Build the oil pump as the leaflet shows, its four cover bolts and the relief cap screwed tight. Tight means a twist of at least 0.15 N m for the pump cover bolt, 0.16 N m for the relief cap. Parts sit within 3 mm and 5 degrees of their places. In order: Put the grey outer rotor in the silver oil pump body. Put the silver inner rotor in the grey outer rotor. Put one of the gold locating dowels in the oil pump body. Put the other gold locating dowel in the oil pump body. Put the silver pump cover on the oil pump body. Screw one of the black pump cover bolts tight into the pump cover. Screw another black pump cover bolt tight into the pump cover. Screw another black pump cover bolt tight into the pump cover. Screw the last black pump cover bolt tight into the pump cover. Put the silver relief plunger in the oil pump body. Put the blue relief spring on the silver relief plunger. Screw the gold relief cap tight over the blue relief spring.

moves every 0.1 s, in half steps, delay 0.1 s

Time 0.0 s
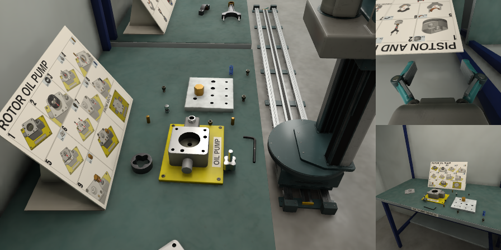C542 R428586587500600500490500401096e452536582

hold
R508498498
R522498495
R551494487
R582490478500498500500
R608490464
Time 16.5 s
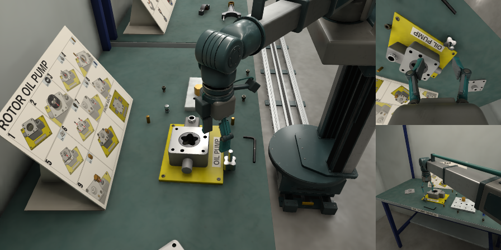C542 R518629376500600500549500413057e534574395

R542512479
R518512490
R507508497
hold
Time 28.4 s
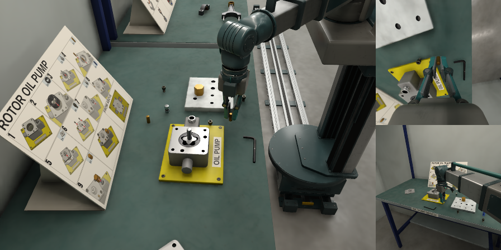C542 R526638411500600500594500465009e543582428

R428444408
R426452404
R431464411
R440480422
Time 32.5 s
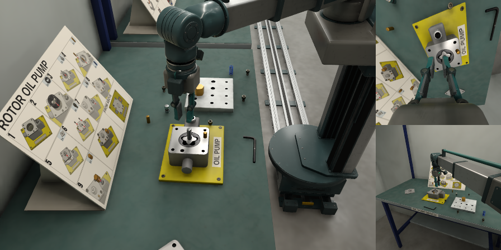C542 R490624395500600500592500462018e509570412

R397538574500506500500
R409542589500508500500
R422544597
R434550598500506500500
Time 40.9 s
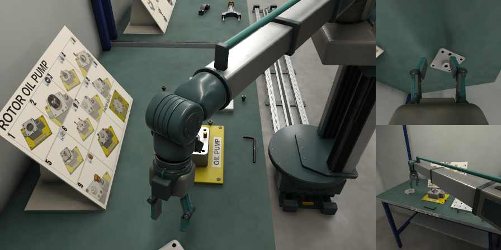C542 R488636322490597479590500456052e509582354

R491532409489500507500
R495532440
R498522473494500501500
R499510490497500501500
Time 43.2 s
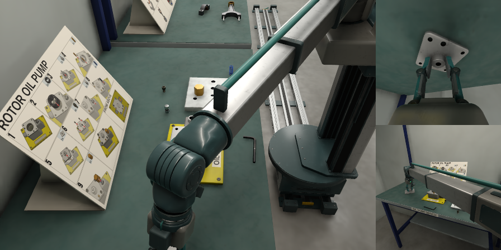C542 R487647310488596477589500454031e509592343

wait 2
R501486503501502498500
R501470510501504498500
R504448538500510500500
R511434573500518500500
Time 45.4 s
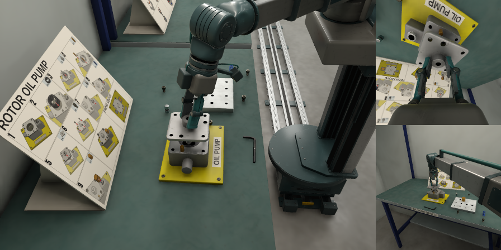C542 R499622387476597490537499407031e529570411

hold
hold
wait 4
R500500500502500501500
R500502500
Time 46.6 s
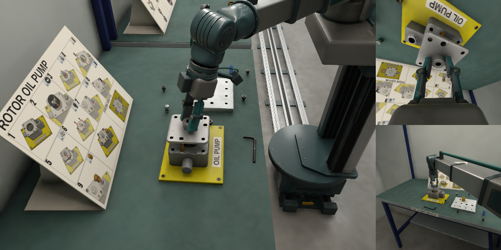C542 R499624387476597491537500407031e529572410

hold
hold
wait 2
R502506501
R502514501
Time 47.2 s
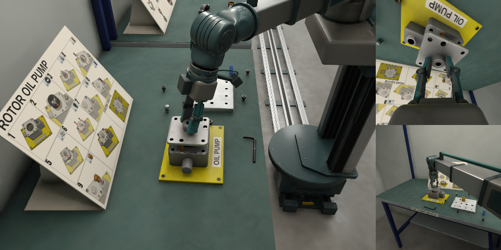C542 R499625387476597491537500407031e529573410

R502524501
R500528500
R500528500
R500524500
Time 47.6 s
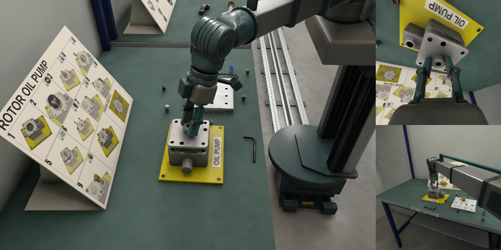C542 R499629387476597491537501407031e530576410

R500518500
R500512500
hold
hold
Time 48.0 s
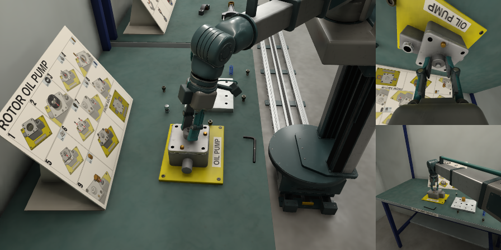C542 R499632387476597491537500407031e530579410

hold
hold
R500502500500500500510
R500502500500500500507
hold
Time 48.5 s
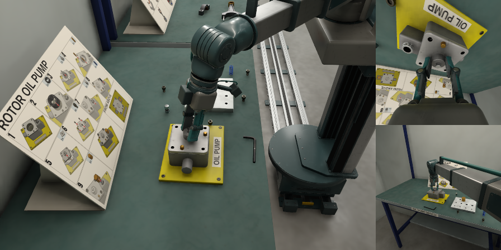C542 R499632387476597491537500407036e530579410

hold
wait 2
R500486500
R502468504500494500500
R512448522500472496500
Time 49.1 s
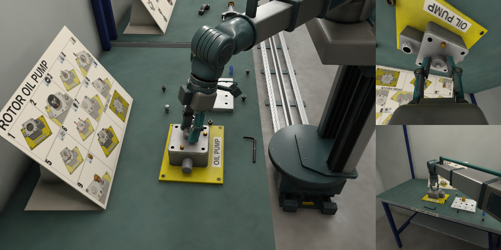C542 R499631387476597491537500407039e530577411

R526442545505444489500
R541458573512410484500
R550486593519386481489
R555518603523372482500
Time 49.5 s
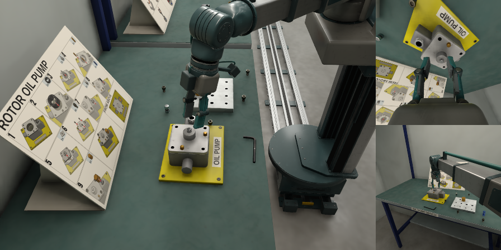C542 R503623395485598488566501425039e529570421

R555544603526370485500
R546574588523390491500
R537594566518418495500
R520590539511450497500
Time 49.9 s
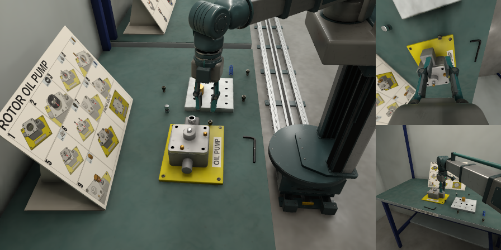C542 R512631411499600496599501484028e531578430

R509572520
R503540507
hold
R500506500
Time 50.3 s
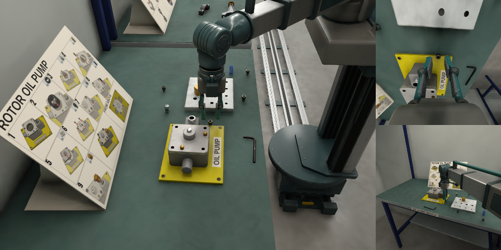C542 R513642415500600500600500499028e532586432

hold
hold
hold
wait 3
R500502500500514500500
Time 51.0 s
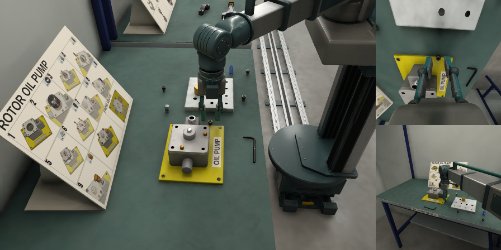C542 R513643415500600500600500499028e532586432

R500506500500528500500
R500514500500536500500
R500520500500534500500
R500520500
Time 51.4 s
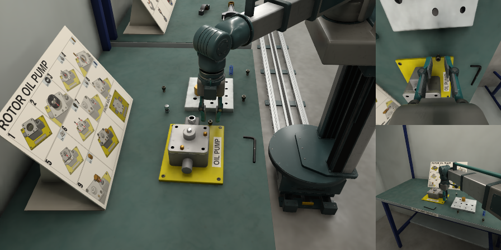C542 R513644415500600500599500483028e532588431

R498514499
R498508499500504500500
hold
hold
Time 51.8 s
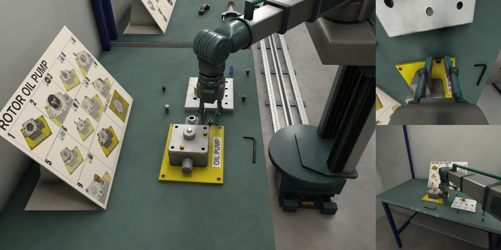C542 R513646415500600500598500478028e532589431

hold
R502500501500500500472
hold
hold
R500500500
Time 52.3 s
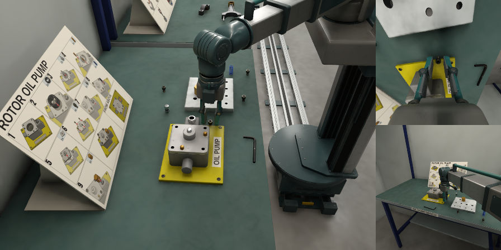C542 R513646415500600500598500478013e532589431

hold
hold
hold
hold
R500488500
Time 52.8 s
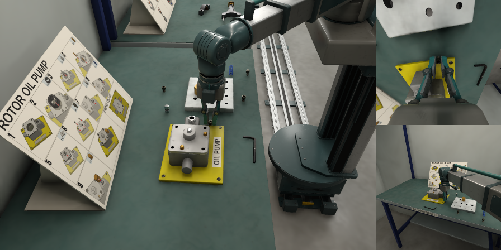C542 R513646415500600500598500478011e532589431

R498472499500498500500
R495442497500490500500
R490416494500478500500
R479402484501450498500
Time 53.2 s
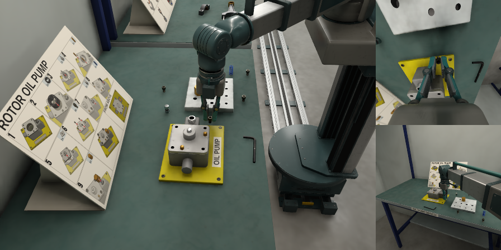C542 R513639414500600500598500482011e532583431

R467406474500420500500
R456428465500394500500
R449452461500380500500
R446476459500372500500
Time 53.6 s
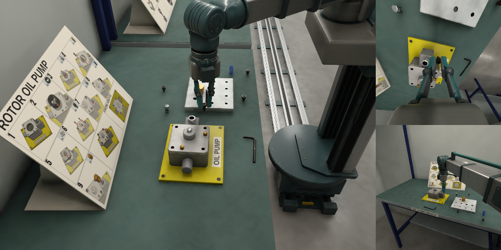C542 R507625409500600500594500534011e525572426

R444490458500370500500
R444500458500370500500
R446504459500370500500
R447506460499372502500
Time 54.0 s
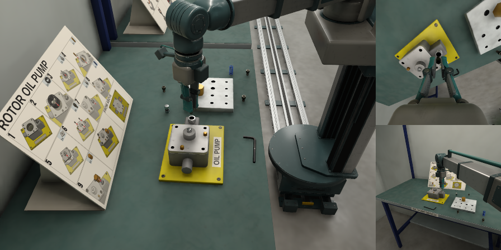C542 R497624402501600500547500588011e516570419

R450510464499378502500
R460516470499406502500
R472522480499436502500
R488518490500468500500
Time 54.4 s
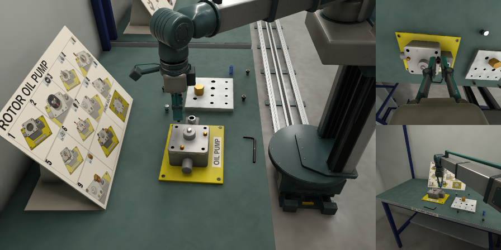C542 R490627397500600500490500600011e509572413

hold
R500504500500496500500
hold
R500500500
hold
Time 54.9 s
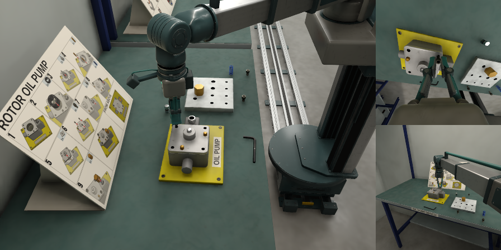C542 R490628397500600500484500599011e509574413

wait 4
R500502500
R500504500
R500510500
R500516500
R500518500
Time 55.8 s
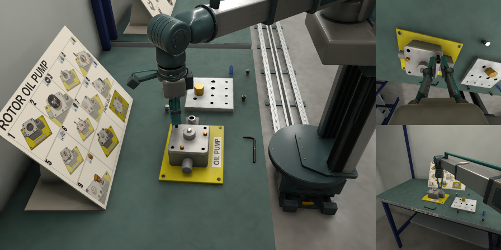C542 R490629397500600500484500599011e508575413

R500518500
R500512500
hold
R500504500
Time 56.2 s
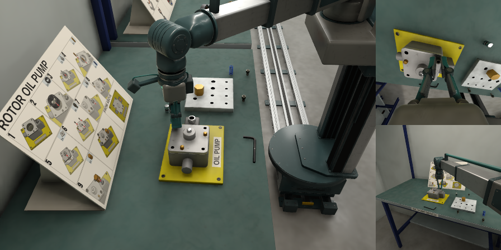C542 R490631397500600500484500599011e508576413

hold
hold
R500504500500548500500
R500504500500596500500
R500504500500636500500
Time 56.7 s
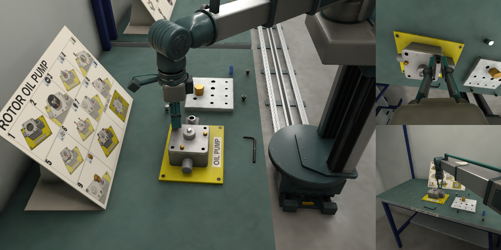C542 R490631397500600500504500600011e508576413

R500504500500650500500
R500504500500654500500
R500504500500654500500
R500504500500654500500
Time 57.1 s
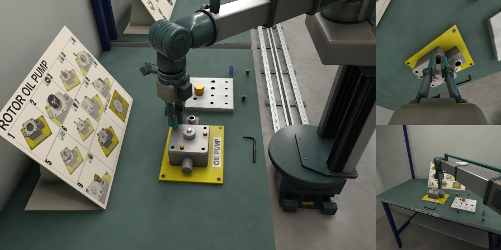C542 R490631397500600500578500563011e509576413

R500504500500654500500
R500504500498656499500
R500504500498656499500
R500504500498656499500
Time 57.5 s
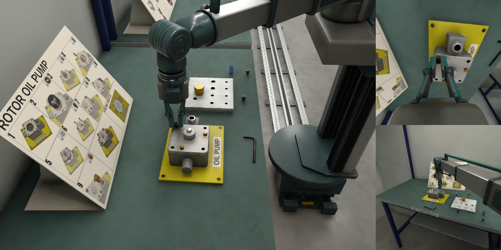C542 R490631397500600500598500480011e509577413

R500504500500654500500
R500504500500654500500
R500502500500654500500
R500502500498654499500
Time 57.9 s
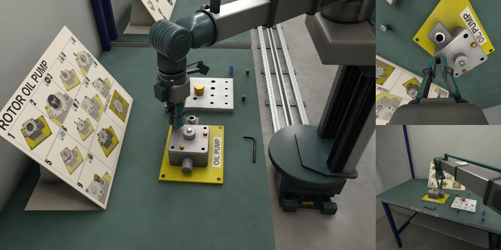C542 R490632397499600500548500412011e509577413

R500502500498654499500
R500502500498654499500
R500502500498654499500
R500502500500654500500
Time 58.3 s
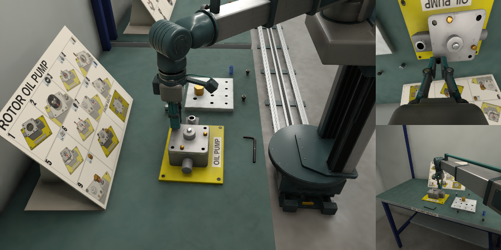C542 R490632397500600500463500407011e509577413

R500502500500654500500
R500502500500654500500
R500502500498654499500
R500502500498654499500
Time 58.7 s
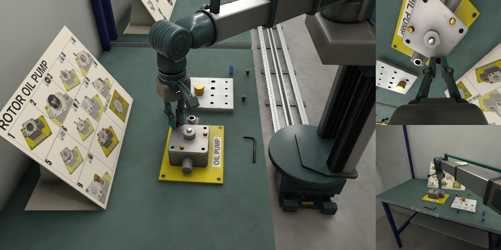C542 R490632397500600500405500469011e509577413

R500502500498646499500
R500502500500604500500
R500502500500558500510
R500502500500520500506
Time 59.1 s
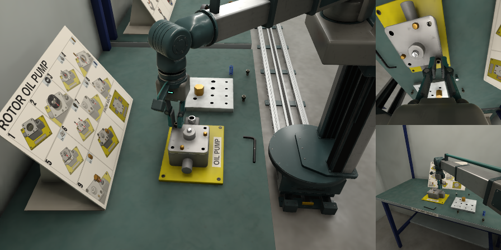C542 R490632397500600500406500534011e509577413

hold
hold
R500500500500492500500
R500498500500452500500
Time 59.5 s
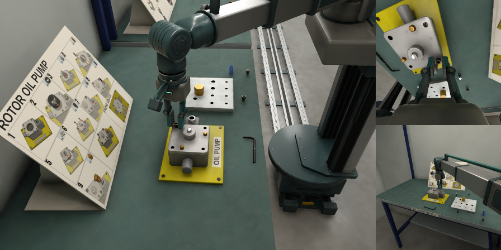C542 R490632397500600500406500535017e509577413

R500498500500404500500
R500498500500368500500
R500500500500352500500
R500500500502348501500
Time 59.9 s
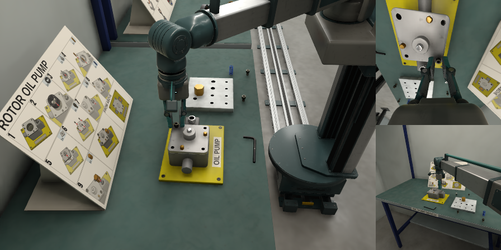C542 R490632397500600500403500474017e509577413

R500500500502346501500
R500500500500346500500
R500500500500346500500
R500500500500348500500
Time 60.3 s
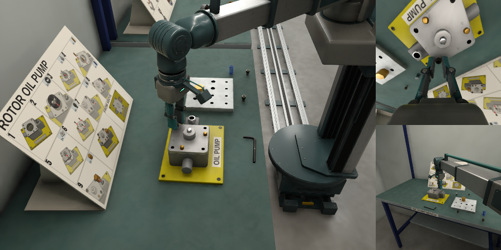C542 R490632397500600500458500409017e509577413

R500500500500348500500
R500500500500348500500
R500500500500346500500
R500500500500346500500
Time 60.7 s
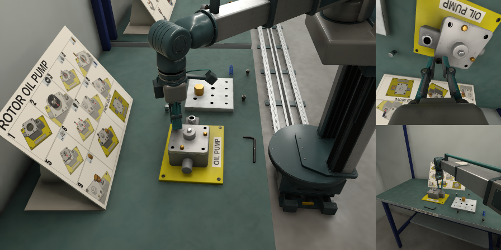C542 R490632397500600500542500409017e508577413

R500500500500346500500
R500500500502346501500
R500500500502346501500
R501500498499348502500
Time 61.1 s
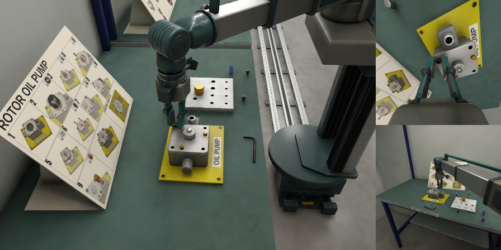C542 R490632397500600500597500474017e509577413

R501500498500348500500
R500500500500348500500
R500500500500346500500
R500500500500346500500
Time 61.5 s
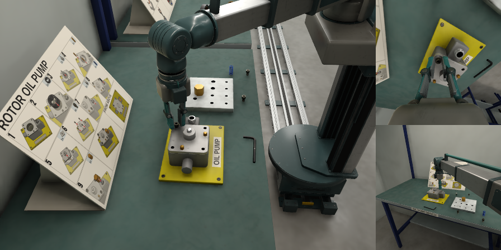C542 R490632397500600500582500557017e509577413

R500500500500346500500
R500500500500346500500
R500500500500354500500
R500500500500396500500
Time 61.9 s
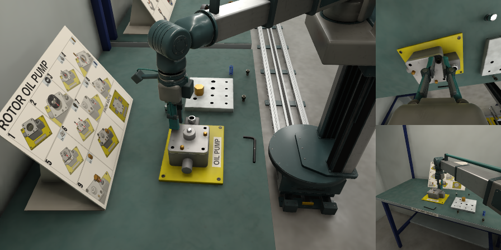C542 R490632397500600500509500600017e508577413

R500500500499442502483
hold
hold
R500500500500500500500
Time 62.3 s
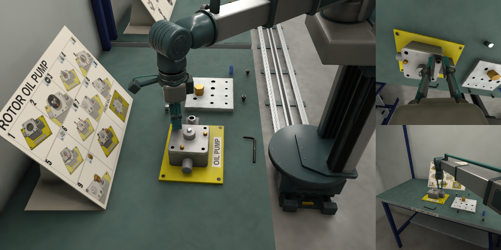C542 R490632397500600500484500599011e509577413

hold
hold
R498500499500508500500
R498500499500548500500
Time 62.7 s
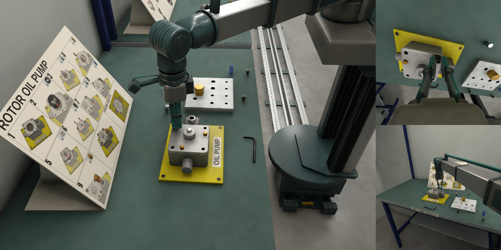C542 R490632397500600500485500599011e509577413

R498500499500596500500
R500500500500634500500
R500500500500648500500
R500500500500652500500
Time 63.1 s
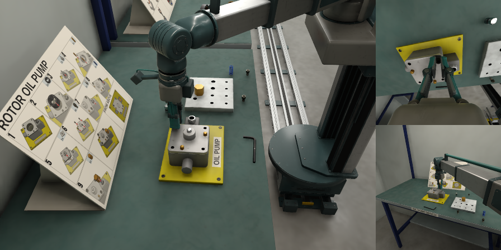C542 R490632397500600500545500589011e509577413

R500500500498652499500
R500500500498654499500
R500500500498654499500
R500500500500654500500
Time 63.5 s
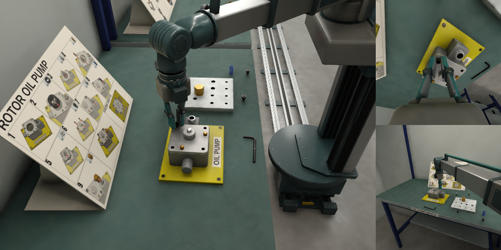C542 R490632397500600500597500523011e509577413

R500500500500652500500
R500500500500652500500
R500500500500654500500
R500500500498654499500
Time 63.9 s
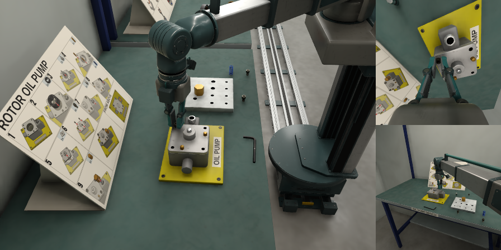C542 R490632397499600500580500440011e509577413

R500500500498654499500
R500500500498654499500
R500500500500654500500
R500500500500654500500
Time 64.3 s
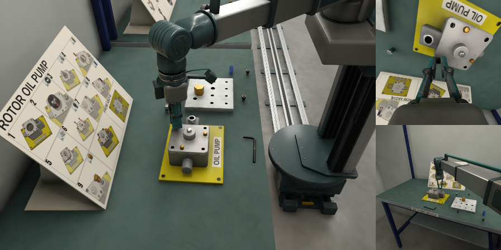C542 R490632397500600500505500400011e509577413

R500500500500652500500
R500500500498652499500
R500500500498652499500
R500500500498654499500
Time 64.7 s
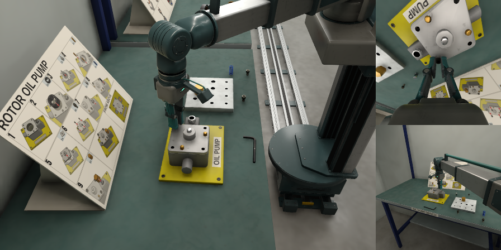C542 R490632397500600500427500431011e509577413

R501500498500654500500
R501500498500654500500
R501500498500646500500
R500500500500604500500
